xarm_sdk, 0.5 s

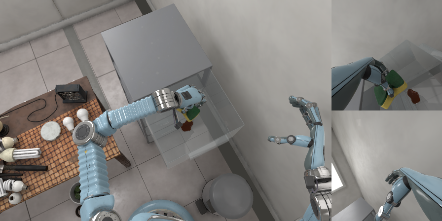R 548 -212 1188, 27 82 -50, 96 -23 14, 108, tips 16 23 126, 25 155 127, 7 155 127, -11 156 122, -28 156 103. L 610 63 889, -15 12 -98, -77 61 19, 42, tips 16 -56 128, 25 -116 128, 6 -114 128, -11 -110 123, -28 -112 106. Camera 229 39 1899, 31 11 -94, 32 -95 0
right.set_servo_cartesian([547.5, -211.9, 1187.8, 164.1, -58.9, 90.1])
right.set_gripper_position(850)
right.move_thumb(16.1, 22.8, 126.3)
right.move_index(24.9, 155.3, 127.3)
right.move_middle(6.5, 155.1, 127.3)
right.move_ring(-11.4, 155.8, 122.5)
right.move_little(-28.0, 155.9, 103.0)
left.set_servo_cartesian([609.9, 63.3, 889.5, 169.0, 0.3, -128.7])
left.set_gripper_position(333)
left.move_thumb(16.4, -56.3, 127.6)
left.move_index(24.7, -115.9, 127.8)
left.move_middle(6.3, -114.4, 127.5)
left.move_ring(-11.1, -110.3, 122.7)
left.move_little(-28.0, -111.5, 106.0)

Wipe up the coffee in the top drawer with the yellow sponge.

right.set_servo_cartesian([547.5, -211.8, 1187.7, 164.1, -58.9, 90.1])
left.set_servo_cartesian([606.8, 57.9, 880.9, 169.1, 0.1, -131.9])
left.set_gripper_position(217)
left.move_thumb(16.4, -59.4, 127.4)
left.move_index(24.3, -112.9, 127.1)
left.move_middle(6.3, -113.1, 126.9)
left.move_ring(-11.1, -109.9, 122.4)
left.move_little(-27.9, -112.2, 106.0)
